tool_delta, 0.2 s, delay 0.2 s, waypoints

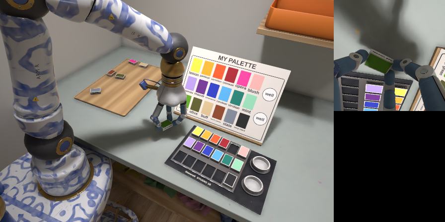R 28 489 536, 1 100 1, 77 -2 63, 31, tips 0 -45 147, 10 7 147, -11 7 148. Base. Camera 540, 2 64 77, 100 -4 0

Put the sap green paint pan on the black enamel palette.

R416476509501499470485t500507499i498495498m502496499 B500500500
